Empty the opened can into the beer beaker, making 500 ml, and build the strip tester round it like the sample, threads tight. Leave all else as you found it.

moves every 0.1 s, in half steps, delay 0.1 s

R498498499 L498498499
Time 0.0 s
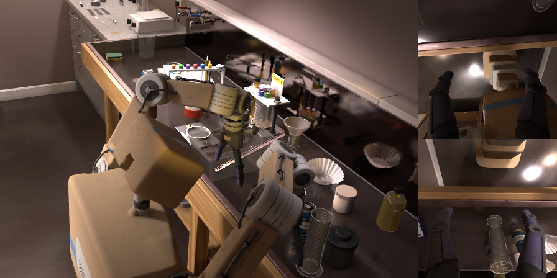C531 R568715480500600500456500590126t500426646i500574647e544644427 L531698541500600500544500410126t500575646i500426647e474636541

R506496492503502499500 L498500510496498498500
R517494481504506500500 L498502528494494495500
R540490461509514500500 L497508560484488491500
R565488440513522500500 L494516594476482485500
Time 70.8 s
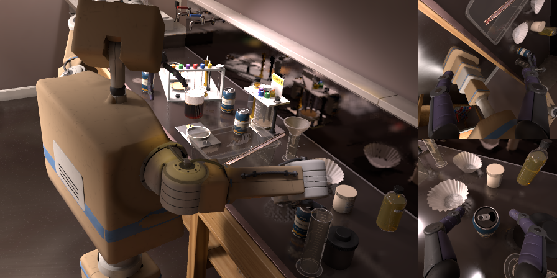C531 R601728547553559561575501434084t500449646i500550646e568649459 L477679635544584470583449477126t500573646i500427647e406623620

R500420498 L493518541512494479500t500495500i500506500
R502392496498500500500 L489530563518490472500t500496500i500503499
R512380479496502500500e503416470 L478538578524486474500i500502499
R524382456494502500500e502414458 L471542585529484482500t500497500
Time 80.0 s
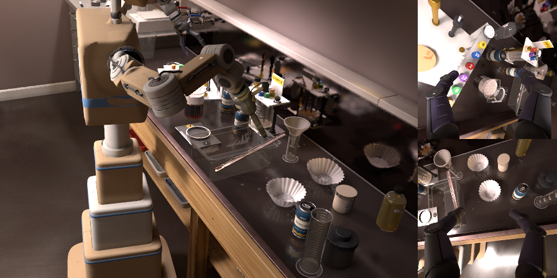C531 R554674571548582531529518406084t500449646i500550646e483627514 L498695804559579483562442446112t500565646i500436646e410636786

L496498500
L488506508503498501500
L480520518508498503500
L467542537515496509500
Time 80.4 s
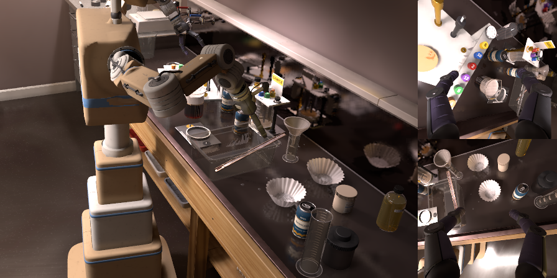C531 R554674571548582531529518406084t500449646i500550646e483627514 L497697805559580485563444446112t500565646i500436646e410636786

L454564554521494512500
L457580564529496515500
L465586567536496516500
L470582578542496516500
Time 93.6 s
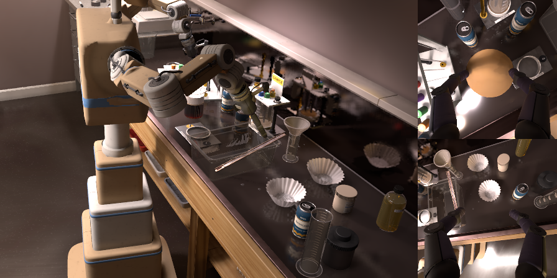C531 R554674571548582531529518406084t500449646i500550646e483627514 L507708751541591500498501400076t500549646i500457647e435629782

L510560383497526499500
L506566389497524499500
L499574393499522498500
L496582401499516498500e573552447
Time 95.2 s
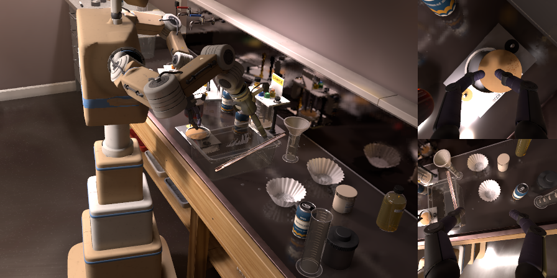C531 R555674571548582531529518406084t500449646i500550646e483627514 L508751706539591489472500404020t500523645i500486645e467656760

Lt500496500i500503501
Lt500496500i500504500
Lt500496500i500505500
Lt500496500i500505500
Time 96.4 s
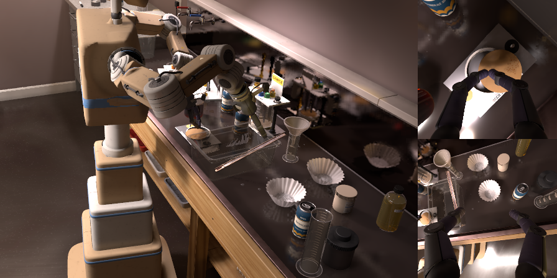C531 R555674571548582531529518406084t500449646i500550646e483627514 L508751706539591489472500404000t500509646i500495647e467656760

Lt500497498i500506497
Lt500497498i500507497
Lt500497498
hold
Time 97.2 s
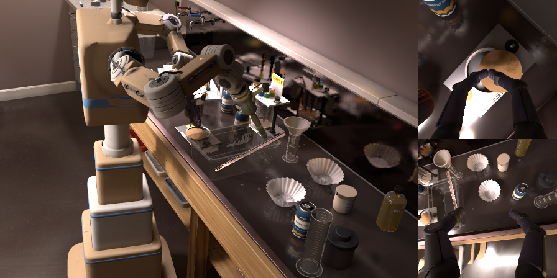C531 R555674571548582531529518406084t500449646i500550646e483627514 L508751706539591489472500404000t500508646i500495647e467656760

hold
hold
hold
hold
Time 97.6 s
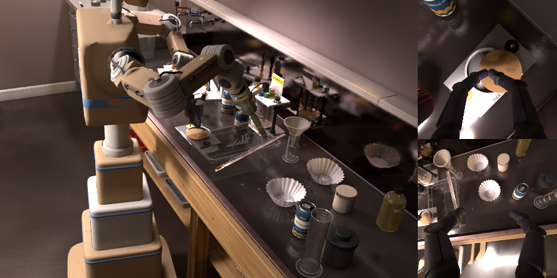C531 R555674571548582531529518406084t500449646i500550646e483627514 L508751706539591489472500404000t500508646i500495647e467656760

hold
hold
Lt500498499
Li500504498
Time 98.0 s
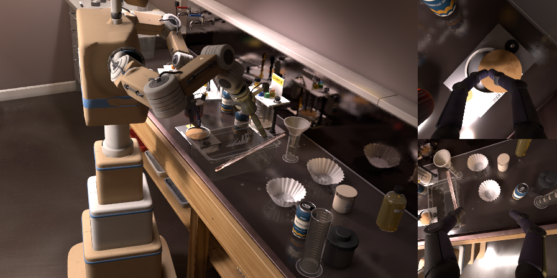C531 R555674571548582531529518406084t500449646i500550646e483627514 L508751706539591489472500404000t500508646i500495647e467656760

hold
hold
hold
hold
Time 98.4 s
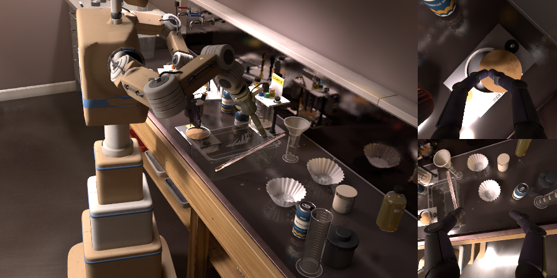C531 R555674571548582531529518406084t500449646i500550646e483627514 L508751706539591489472500404000t500509646i500495647e467656760

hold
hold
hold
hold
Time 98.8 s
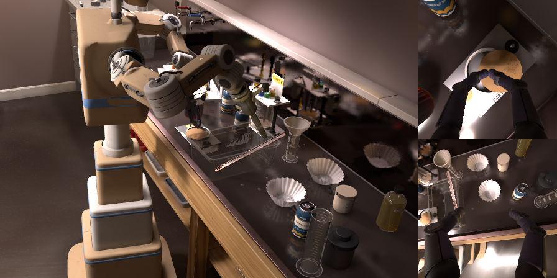C531 R555674571548582531529518406084t500449646i500550646e483627514 L508751706539591489472500404000t500509646i500495647e467656760

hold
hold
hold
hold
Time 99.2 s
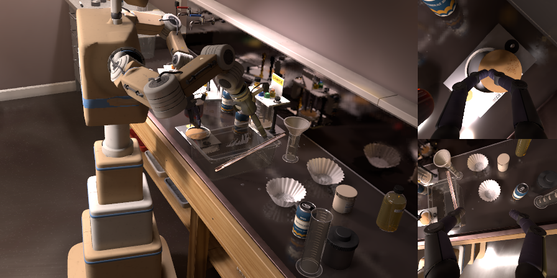C531 R555674571548582531529518406084t500449646i500550646e483627514 L508751706539591489472500404000t500509646i500495647e467656760

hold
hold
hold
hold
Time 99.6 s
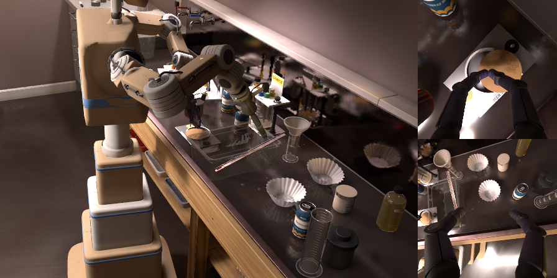C531 R555674571548582531529518406084t500449646i500550646e483627514 L508751706539591489472500404000t500509646i500495647e467656760

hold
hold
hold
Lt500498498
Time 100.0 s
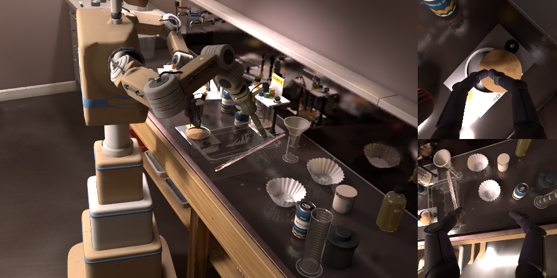C531 R555674571548582531529518406084t500449646i500550646e483627514 L508751706539591489472500404000t500509646i500495647e467656760

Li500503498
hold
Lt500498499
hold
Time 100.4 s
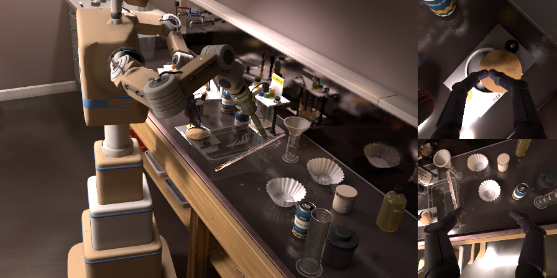C531 R555674571548582531529518406084t500449646i500550646e483627514 L508751706539591489472500404000t500509645i500495646e467656760

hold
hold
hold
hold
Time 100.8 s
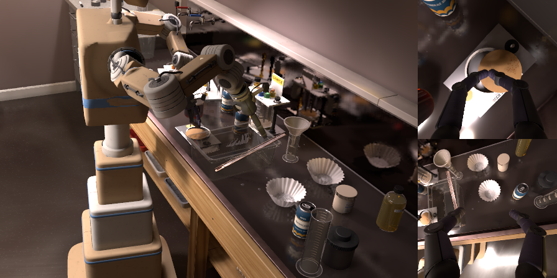C531 R555674571548582531529518406084t500449646i500550646e483627514 L508751706539591489472500404000t500509645i500495646e467656760

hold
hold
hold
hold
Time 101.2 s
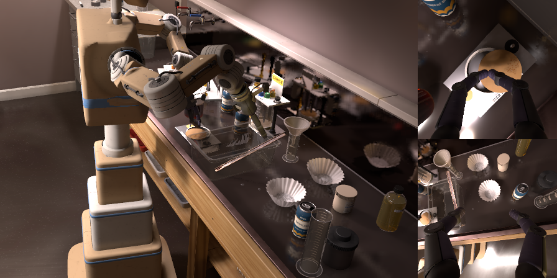C531 R555674571548582531529518406084t500449646i500550646e483627514 L508751706539591489472500404000t500509645i500495646e467656760

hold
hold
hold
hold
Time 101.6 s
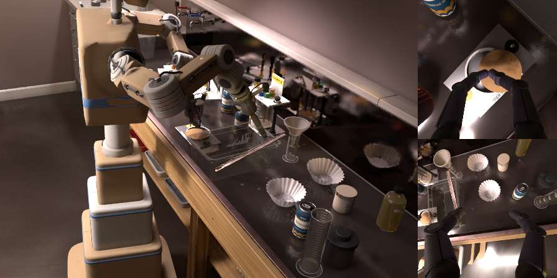C531 R555674571548582531529518406084t500449646i500550646e483627514 L508751706539591489472500404000t500509645i500495646e467656760

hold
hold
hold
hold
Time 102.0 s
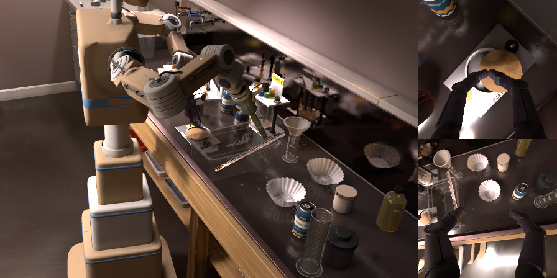C531 R555674571548582531529518406084t500449646i500550646e483627514 L508751706539591489472500404000t500509645i500495646e467656760

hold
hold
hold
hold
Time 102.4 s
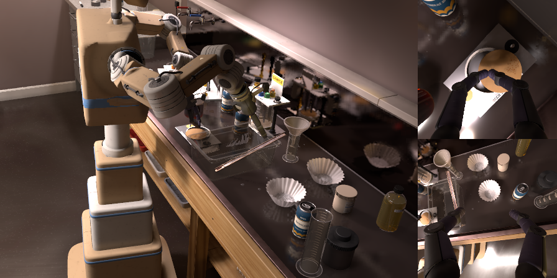C531 R555674571548582531529518406084t500449646i500550646e483627514 L508751706539591489472500404000t500509645i500495646e467656760

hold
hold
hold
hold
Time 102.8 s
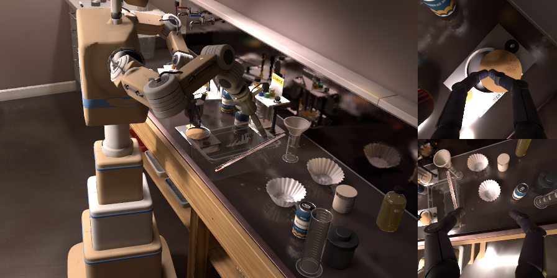C531 R555674571548582531529518406084t500449646i500550646e483627514 L508751706539591489472500404000t500509645i500495646e467656760

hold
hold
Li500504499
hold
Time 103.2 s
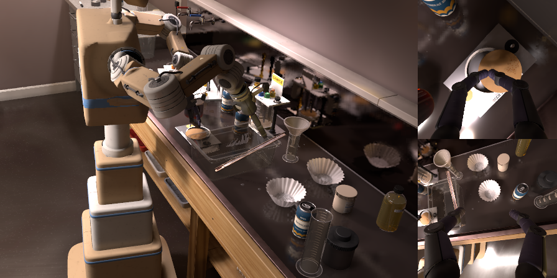C531 R555674571548582531529518406084t500449646i500550646e483627514 L508751706539591489472500404000t500509645i500495646e467656760

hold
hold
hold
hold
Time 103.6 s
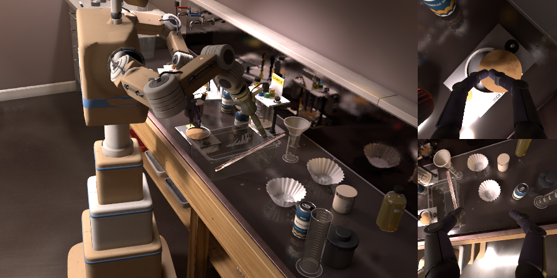C531 R555674571548582531529518406084t500449646i500550646e483627514 L508751706539591489472500404000t500509645i500496646e467656760

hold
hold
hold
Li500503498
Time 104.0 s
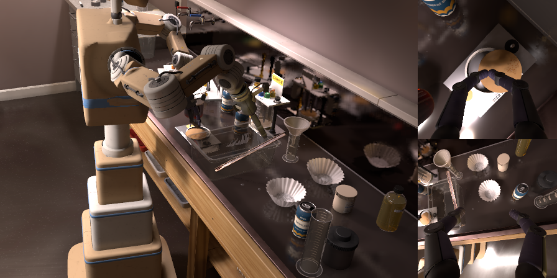C531 R555674571548582531529518406084t500449646i500550646e483627514 L508751706539591489472500404000t500509645i500496646e467656760

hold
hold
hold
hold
